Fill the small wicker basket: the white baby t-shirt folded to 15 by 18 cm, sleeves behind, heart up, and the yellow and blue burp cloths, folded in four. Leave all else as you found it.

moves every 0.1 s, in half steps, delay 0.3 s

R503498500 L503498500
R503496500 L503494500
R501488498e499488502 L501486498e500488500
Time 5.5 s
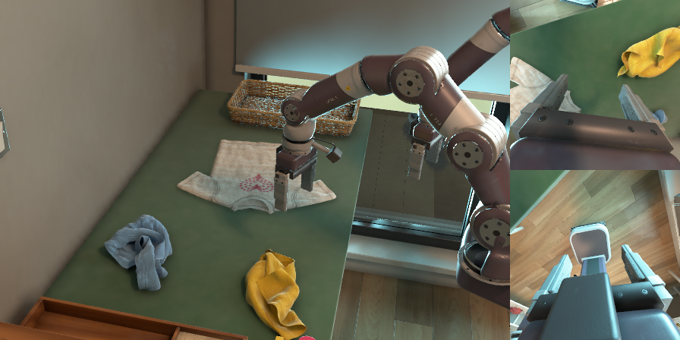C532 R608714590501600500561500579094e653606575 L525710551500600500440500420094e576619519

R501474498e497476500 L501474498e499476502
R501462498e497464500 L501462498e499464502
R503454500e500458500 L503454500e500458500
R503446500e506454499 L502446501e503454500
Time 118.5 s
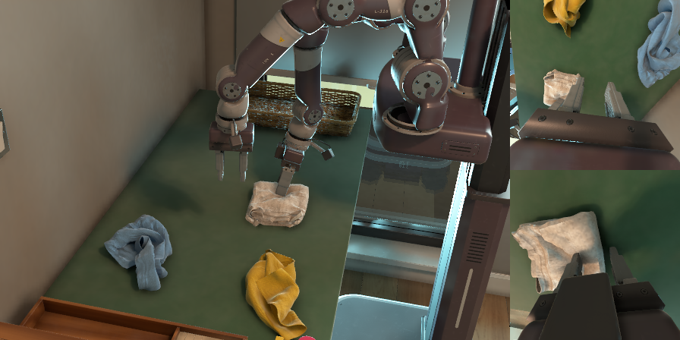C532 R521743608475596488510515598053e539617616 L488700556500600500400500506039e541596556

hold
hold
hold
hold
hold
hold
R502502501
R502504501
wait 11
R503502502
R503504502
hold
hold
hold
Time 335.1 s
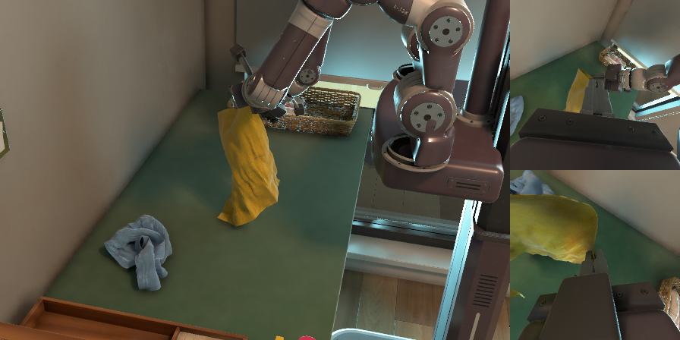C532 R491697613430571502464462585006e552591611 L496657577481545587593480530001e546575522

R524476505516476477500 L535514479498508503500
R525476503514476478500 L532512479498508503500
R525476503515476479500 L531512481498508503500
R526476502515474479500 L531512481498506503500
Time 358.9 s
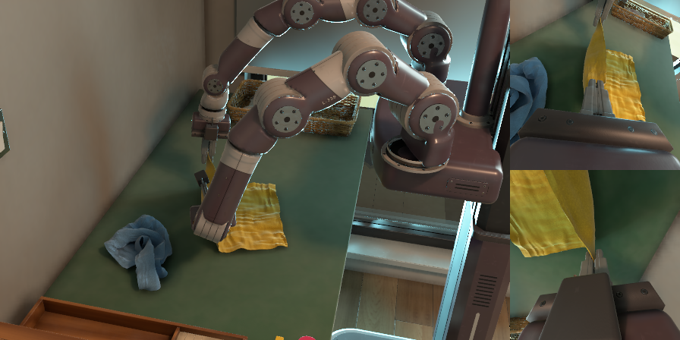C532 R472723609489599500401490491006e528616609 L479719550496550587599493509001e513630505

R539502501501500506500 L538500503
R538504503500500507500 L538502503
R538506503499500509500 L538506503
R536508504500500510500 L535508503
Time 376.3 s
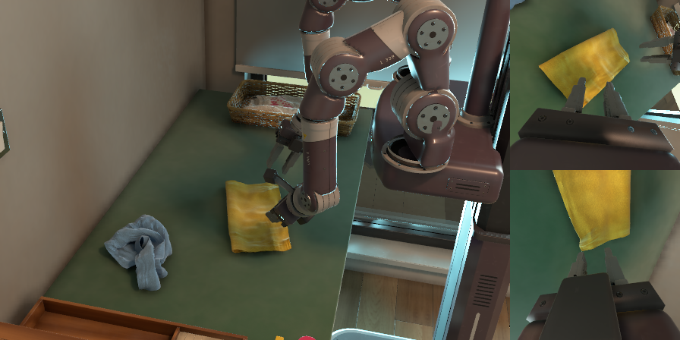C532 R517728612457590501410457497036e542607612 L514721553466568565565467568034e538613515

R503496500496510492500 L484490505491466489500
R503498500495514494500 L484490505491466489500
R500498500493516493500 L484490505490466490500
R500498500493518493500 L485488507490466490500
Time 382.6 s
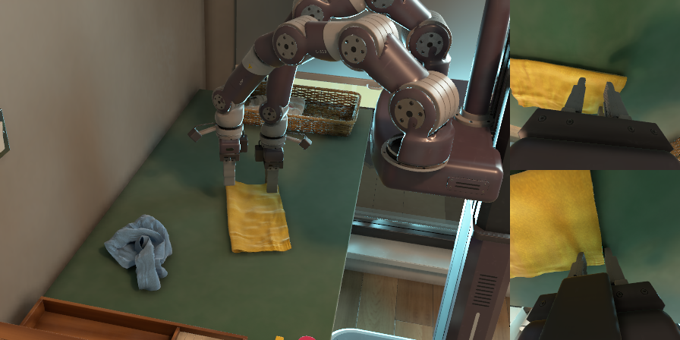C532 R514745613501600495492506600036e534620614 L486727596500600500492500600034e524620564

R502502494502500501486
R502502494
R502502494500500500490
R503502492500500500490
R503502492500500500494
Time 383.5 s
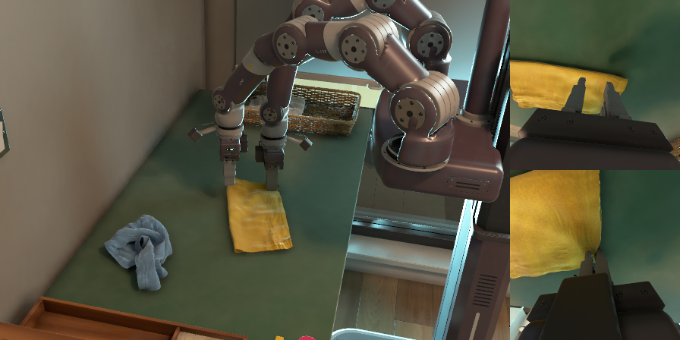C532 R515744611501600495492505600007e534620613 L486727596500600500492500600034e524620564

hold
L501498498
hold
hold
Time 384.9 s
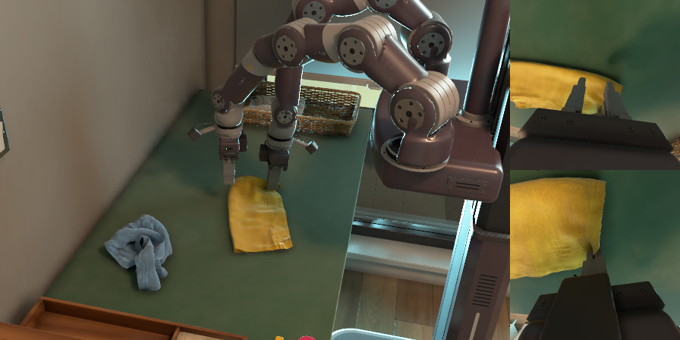C532 R515743610489599500492499600003e534617610 L485727598500600500492500600034e524622565

R503498500489502515500 L514508525497508500500
R503498500489502512500 L516510526496508499500
R501496498490500510500 L513508527496506499500
R502496497493500510500 L512512524497504500500
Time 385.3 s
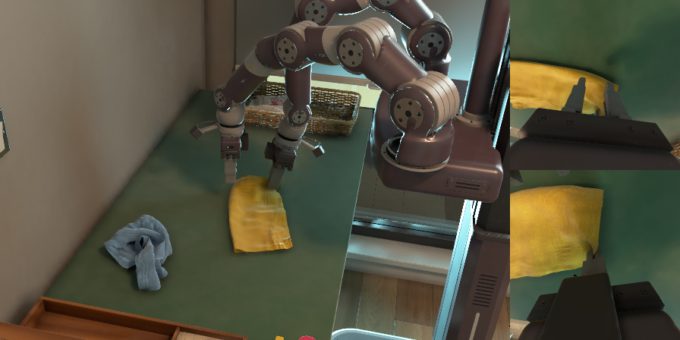C532 R515742610476597496492503600003e535617612 L487729601500600498495502600034e525624567

R502498497494500508500e503504507 L511514525499504502500e502520521
L508518523e500524520
Re490502503 L506520522
L505518516500500500500
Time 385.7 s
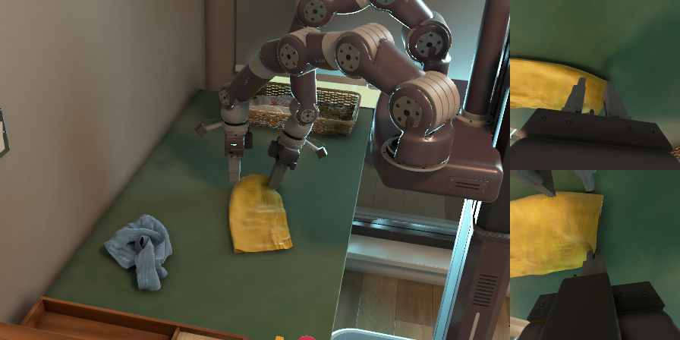C532 R515742610468594490493508599003e536618615 L489732607500600495500505600034e527629571

L503512510
L503508502
hold
hold
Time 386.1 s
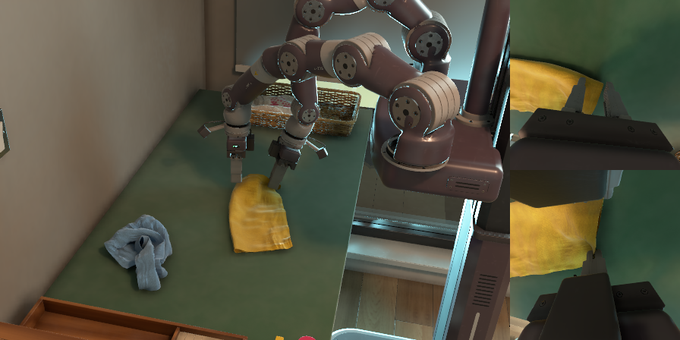C532 R515742610468594489492509599003e535618616 L490736612500600494500506600034e527634575

hold
L508500499
L513504499
L513510499
L510518500
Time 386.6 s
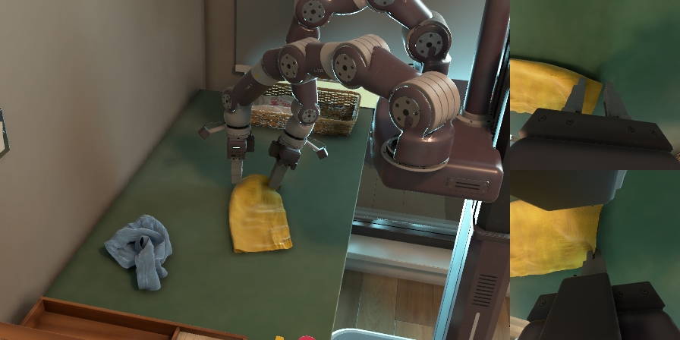C532 R515742610468594489492509599003e535618616 L491736612500600495500505600034e528636575

L506522499
L501524498
L501518498
L501512498
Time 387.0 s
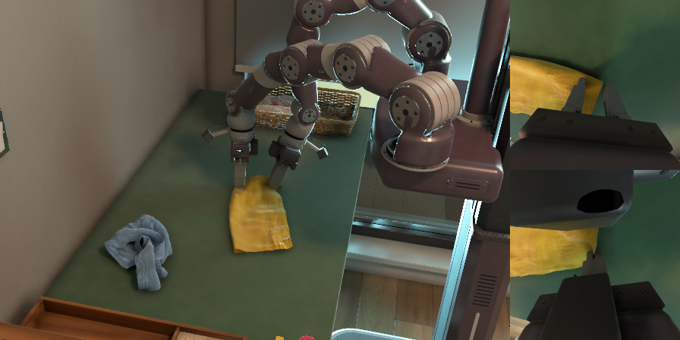C532 R515742610468594489492509599003e535618616 L493740612500600494501506600034e528637575

R501498498
hold
L501498498
hold
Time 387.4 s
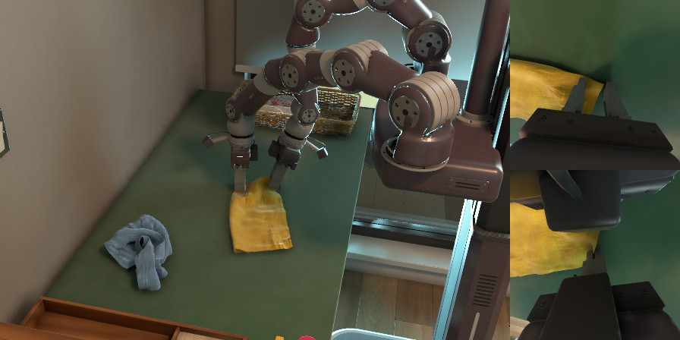C532 R515742610468594489492509599003e535618616 L493744612500600494501506600034e529642575

hold
L501502498
L501504498
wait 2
L501502496500500500494
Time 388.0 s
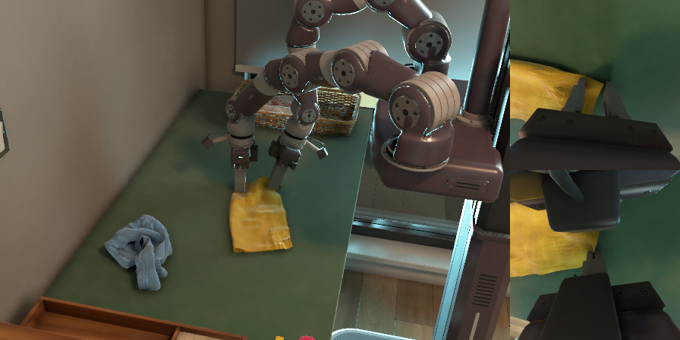C532 R515742610468594489492509599003e535618616 L493744613500600494501506600034e529642575

L500502493500500500487
L501502491
L503502492500500500490
L503502490500500500490
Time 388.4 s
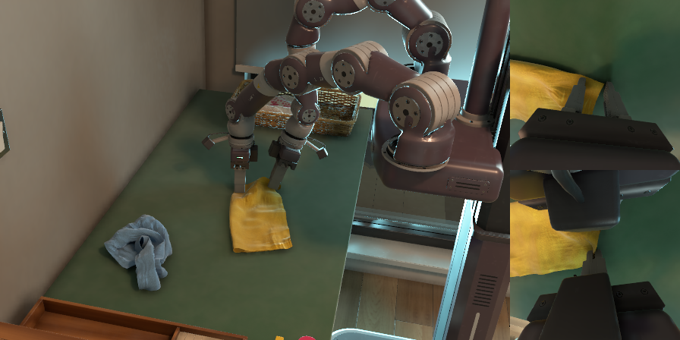C532 R515742610468594489492509599003e535618616 L493744613500600495501505600031e528643575

L501502491500500500493
L503502490500500500495
L503502492500500500495
L504502491500500500495
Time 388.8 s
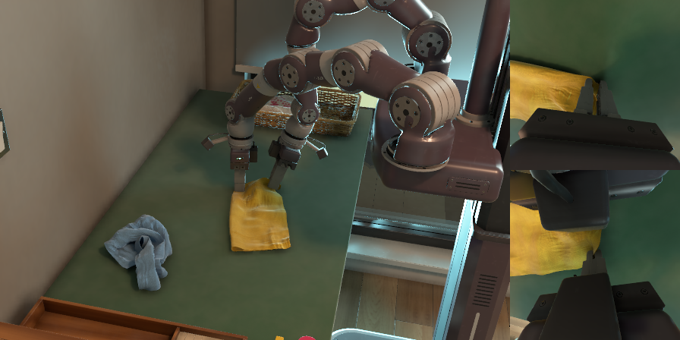C532 R515742610468594489492509599003e535618616 L493744611500600495500505600013e528642575

L504502491500502500495
L503502492500502500495
L502502494500500500495
hold
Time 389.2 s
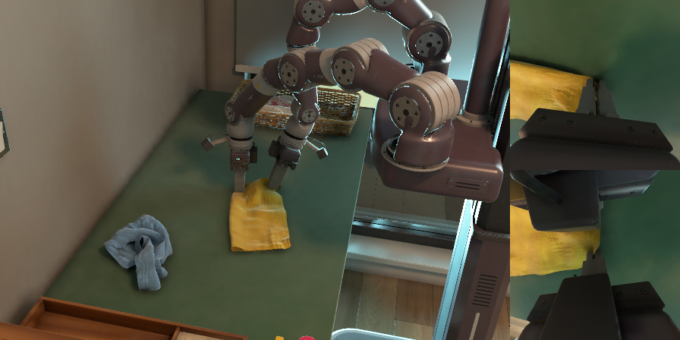C532 R515742610468594489492509599003e535618616 L493744610500600495500505600010e528641574

L504502495
hold
hold
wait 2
R502490494500502500500 L504494491
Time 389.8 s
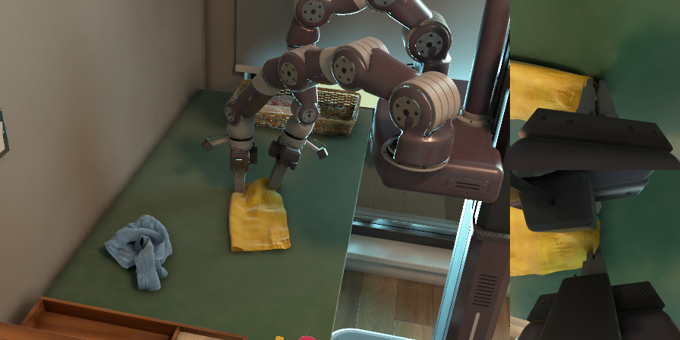C532 R515742610468594489492509599003e535618616 L493744610500600495500505600009e528640574

R503482490 L502484487500498500500
R503474485501502498500 L502472484502496501500
R503468482501504498500 L502464480503494502500
R504466481 L501460478504496501500
R505466476500502497500 L502462477503496500500
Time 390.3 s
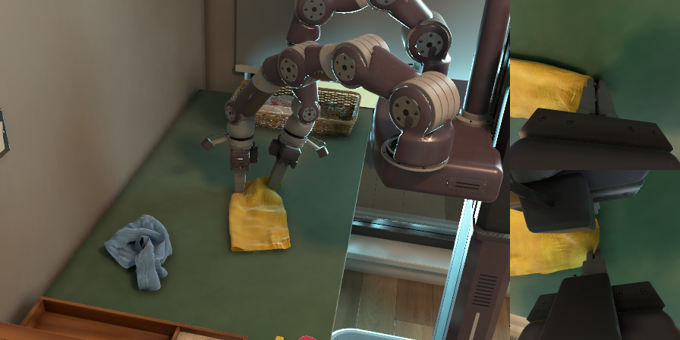C532 R515740609468594489493509599003e535616615 L493742608500600496499504600008e527638574

R503468475 L502466474501496498500
R502468474501500498500 L503468472
R503470472503498500500 L504470471501500496500
R504472471 L502470470501500496500
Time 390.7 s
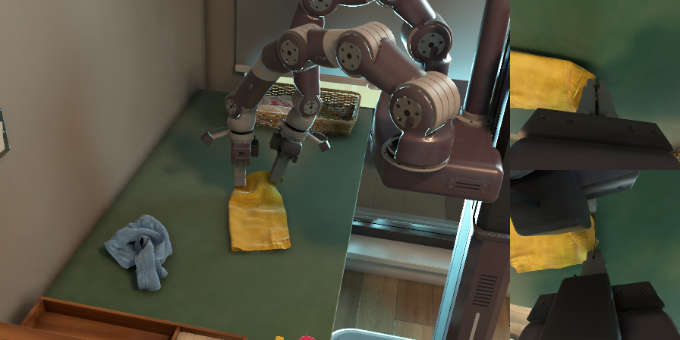C532 R516733604469595490496509600003e537609610 L493734604499600498496502600008e527627571

R502474470501498498500 L504472468500498497500
R502474470 L502472467501498498500
R504474468500498500500 L502474467501498498500
R504476468500496500500 L502476467501498496500
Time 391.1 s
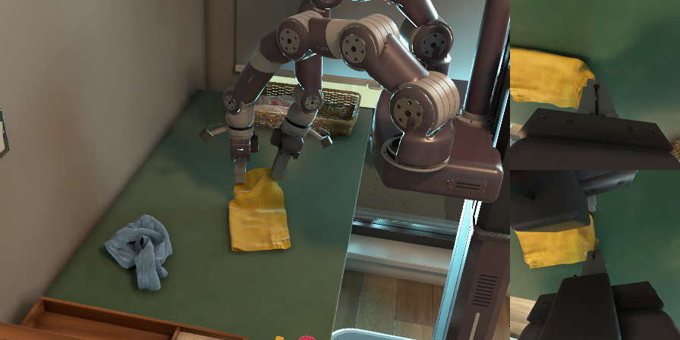C532 R516727599469595491495507600003e540603605 L493728598501600499495501600008e526619568

R505478466 L502476467
R505478466501498498500 L503476465501500498500
R505478466 L504478464501500498500
R503480465500498500500 L504480464500498497500
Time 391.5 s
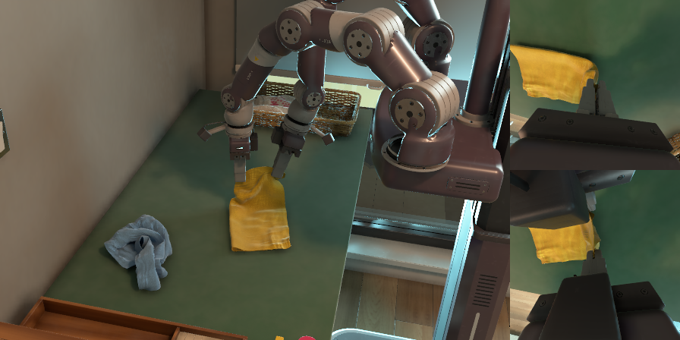C532 R516722593470595491493507600003e543598599 L493723592503600500493500600008e525612563

R504486464500498500500 L503484462501498496500
R504490464501498498500 L503488462
R504498464503496500500 L504498461501498498500
R503506462 L504506461501498498500
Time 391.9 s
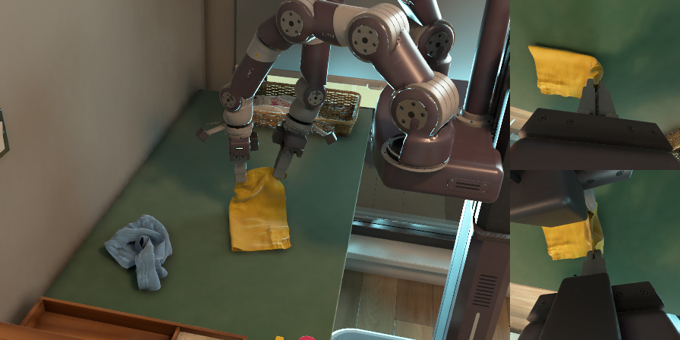C532 R517717585471595492492506599003e546594594 L493718583505600501492499600008e525606558

R504514464 L503512462
R504516464500498500500 L501514464501500498500
R503516465 L504516464504498498500
R503516465502498501500 L504518464
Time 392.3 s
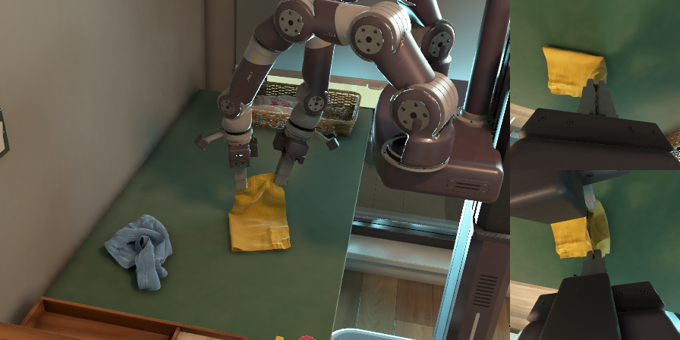C532 R517718577471596493490504599003e547594587 L494719575507600503491498600008e523604553

R505518466 L503518465501498498500
R505520466502498501500 L503520465501500498500
R505522469 L503520465503500500500
R504522471500496503500 L504522468503498500500
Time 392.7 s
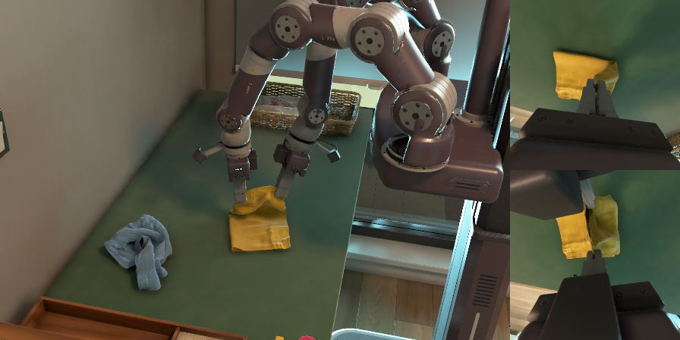C532 R518722569471596494489503599003e547598580 L494723567508600505490496599008e521605548

R504524471 L504524471501498498500
R503526472502498501500 L503524472501498498500
R503528475 L503526472503498500500
R503528475502498501500 L503528472503498500500
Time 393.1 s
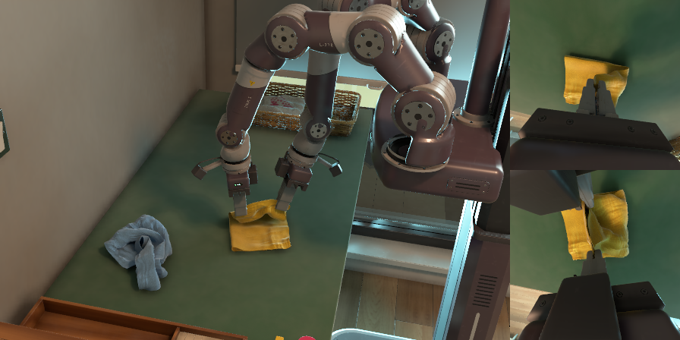C532 R518727563470595494487502599003e547603574 L494728560509599507489494599008e519608544

R505528476503496502500e498516486 L503528475503500500500e495530479
R504528478 L502530480503500500500
R503526485503498502500 L503524485501498498500
R503518490 L503514490501498498500
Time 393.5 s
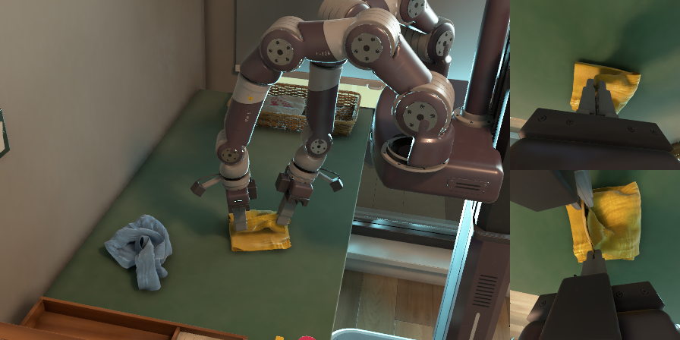C532 R519734557470595496486500599003e547609568 L494734554510599509487492599008e516613540

L504508495
R503502500 L501502498
hold
hold
